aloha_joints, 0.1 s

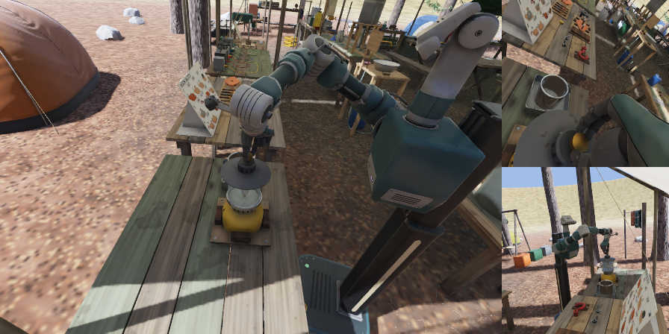R joints 119 -8 -105 77 -68 115 -12, 469 99 1058, 6 0 -100, -2 -100 0, 20, tips 16 26 124, 24 61 125, 6 60 126, -10 43 56, -22 42 51. Torso joints 641. Camera 329 628 1441, 19 -76 -62, -95 -30 8
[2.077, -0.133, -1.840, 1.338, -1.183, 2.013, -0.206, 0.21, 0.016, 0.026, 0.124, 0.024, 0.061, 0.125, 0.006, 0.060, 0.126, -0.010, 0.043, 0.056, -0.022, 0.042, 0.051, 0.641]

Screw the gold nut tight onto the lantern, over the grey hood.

[2.105, -0.209, -2.002, 1.123, -0.845, 2.017, 0.109, 0.05, 0.017, 0.044, 0.119, 0.022, 0.052, 0.122, 0.006, 0.049, 0.121, -0.010, 0.043, 0.056, -0.021, 0.042, 0.051, 0.640]
